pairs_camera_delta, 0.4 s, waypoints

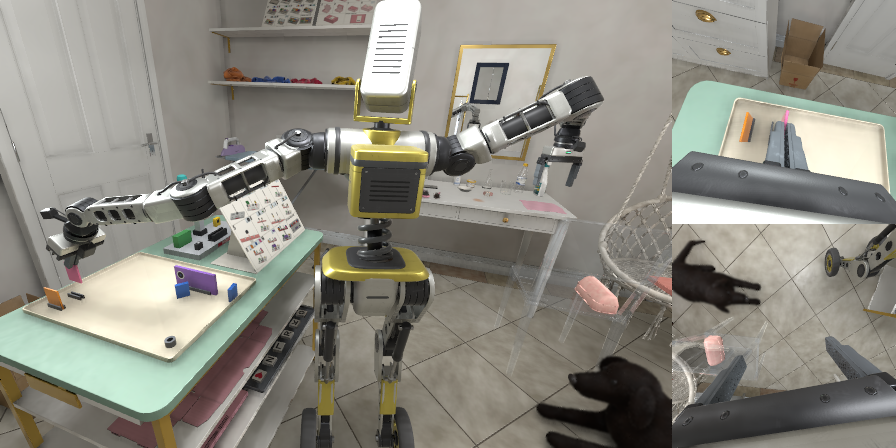R 757 -145 1047, -4 93 37, -100 -2 -6, 110. L -740 108 840, -59 65 47, 34 -33 88, 3. Base. Camera 560, 4 -93 -37

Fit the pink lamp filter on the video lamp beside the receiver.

R: position x=+0 y=+0 z=+0 | L: position x=+28 y=-118 z=+78 rotation rx=-0.7 ry=+15.8 rz=+5.9 grip=-2 | base forward=+0 left=+0 turn_left=+0.0
